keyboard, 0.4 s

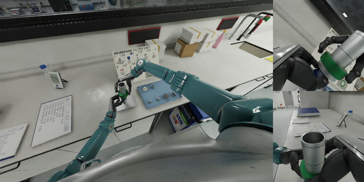R -94 495 384, -16 76 -63, -97 -1 24, 75, tips 15 2 124, 21 92 125, 4 92 125. L -98 540 376, 76 2 65, 65 1 -76, 10, tips 16 -29 124, 16 -63 126, 7 -44 65. Base. Camera 652, 0 78 62, 100 0 0

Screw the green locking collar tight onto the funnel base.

R> x10 thumb 0 3 0 index 0 -7 0 middle 0 -7 0 L> x10
